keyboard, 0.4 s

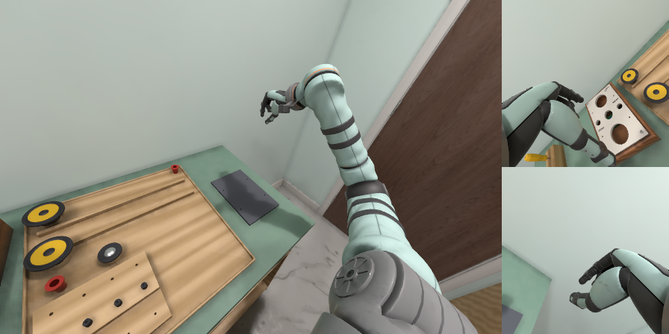R 79 213 525, -18 94 29, -48 -34 81, 9, tips 13 24 104, 13 55 106, 5 37 62. L -440 204 29, 0 100 0, 67 0 -74, 61, tips 13 11 103, 13 -89 104, 5 -37 63. Base. Head -43 29. Camera 527, 10 62 78, 99 -16 0

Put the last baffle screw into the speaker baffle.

B 1 -77 0.1
